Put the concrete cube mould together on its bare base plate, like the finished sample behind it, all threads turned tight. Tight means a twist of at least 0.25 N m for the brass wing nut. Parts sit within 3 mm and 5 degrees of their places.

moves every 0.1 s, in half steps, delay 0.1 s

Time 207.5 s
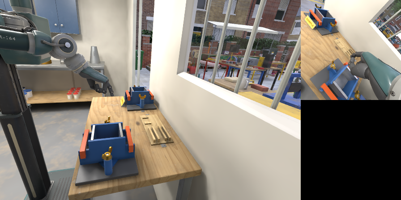C521 R449556392500600500582500557000t532578595i528610622m505540564r490538559l478537554e375495317

R498500500
hold
R498500502
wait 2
Rt500495506i499500500m500499503r500500501
Rt498476521i497499501m500499519r500497512l500500502
Rt490439532i494497502m499523551r499507542l501497524
Rt487426524i494496503m499554556r496536560l498517549
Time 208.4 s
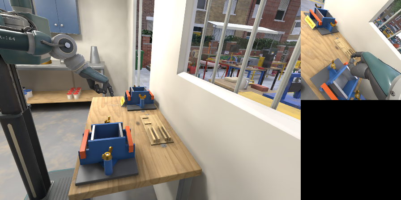C521 R449556391500600500582500557000t532565608i527610622m506538576r490535566l478537556e375495317

Rt486437509m499565539r498564549l494556548
Rt490461496i498498501r499558523l491567525
Rm500522500r500533503l497548501
Rr500516498l500519494
Rr500509498l501508496
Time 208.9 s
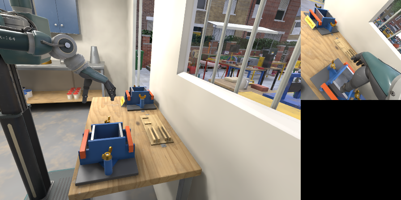C521 R449556391500600500582500557096t516490623i521605624m504605626r488599623l471599605e375495317

hold
hold
hold
hold
hold
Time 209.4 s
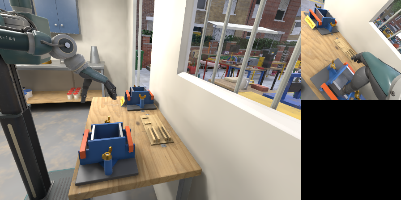C521 R449556391500600500582500557096t515488623i521606624m504606625r488607622l472604602e375495317

hold
hold
hold
hold
hold
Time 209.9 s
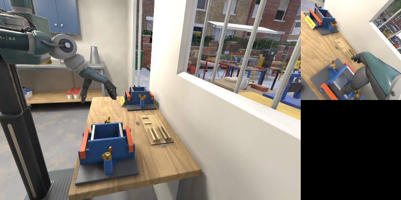C521 R449556391500600500582500557096t515488623i521606624m504606625r488607622l472604602e375495317

done
